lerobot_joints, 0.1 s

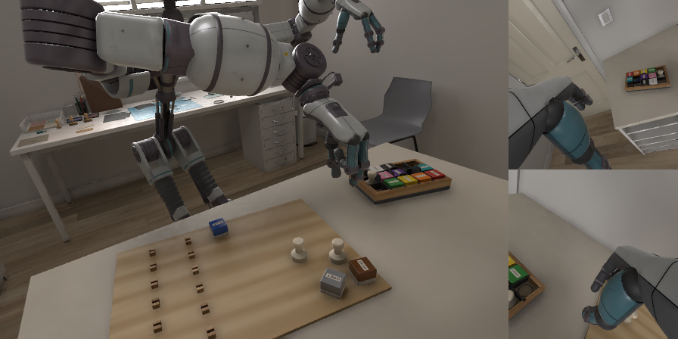R joints 130 29 -109 102 57 -77 99, 805 -41 112, 4 -1 -100, 95 -31 4, 17, tips 22 32 153, 23 84 154, 9 54 92. L joints 85 89 -30 127 82 -82 39, 565 424 324, 0 0 -100, -100 0 0, 119, tips 22 14 152, 30 -130 154, 6 -130 154. Torso joints 420. Camera 1090 -558 425, -67 59 -44, 70 71 -10
{"right_j1.pos": 129.8, "right_j2.pos": 29.0, "right_j3.pos": -109.3, "right_j4.pos": 102.1, "right_j5.pos": 56.6, "right_j6.pos": -77.4, "right_j7.pos": 98.9, "right_grip.pos": 14, "right_thumb_x.pos": 21.9, "right_thumb_y.pos": 31.7, "right_thumb_z.pos": 153.4, "right_index_x.pos": 23.0, "right_index_y.pos": 84.4, "right_index_z.pos": 154.5, "right_middle_x.pos": 8.9, "right_middle_y.pos": 54.0, "right_middle_z.pos": 91.5, "left_j1.pos": 84.8, "left_j2.pos": 88.7, "left_j3.pos": -30.3, "left_j4.pos": 127.5, "left_j5.pos": 82.2, "left_j6.pos": -81.8, "left_j7.pos": 38.6, "left_grip.pos": 100, "left_thumb_x.pos": 21.5, "left_thumb_y.pos": 13.6, "left_thumb_z.pos": 151.9, "left_index_x.pos": 29.9, "left_index_y.pos": -129.6, "left_index_z.pos": 153.6, "left_middle_x.pos": 5.8, "left_middle_y.pos": -130.1, "left_middle_z.pos": 154.5, "t1.pos": 420.1}

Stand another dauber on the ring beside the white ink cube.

{"right_j1.pos": 131.1, "right_j2.pos": 36.3, "right_j3.pos": -110.6, "right_j4.pos": 105.1, "right_j5.pos": 55.7, "right_j6.pos": -71.2, "right_j7.pos": 91.2, "right_grip.pos": 15, "right_thumb_x.pos": 21.8, "right_thumb_y.pos": 31.6, "right_thumb_z.pos": 153.4, "right_index_x.pos": 23.0, "right_index_y.pos": 84.3, "right_index_z.pos": 154.4, "right_middle_x.pos": 8.9, "right_middle_y.pos": 54.0, "right_middle_z.pos": 92.8, "left_j1.pos": 85.1, "left_j2.pos": 88.3, "left_j3.pos": -30.1, "left_j4.pos": 127.3, "left_j5.pos": 82.2, "left_j6.pos": -82.4, "left_j7.pos": 38.6, "left_grip.pos": 100, "left_thumb_x.pos": 21.5, "left_thumb_y.pos": 13.6, "left_thumb_z.pos": 151.9, "left_index_x.pos": 29.9, "left_index_y.pos": -129.6, "left_index_z.pos": 153.6, "left_middle_x.pos": 5.8, "left_middle_y.pos": -130.1, "left_middle_z.pos": 154.5, "t1.pos": 417.9}
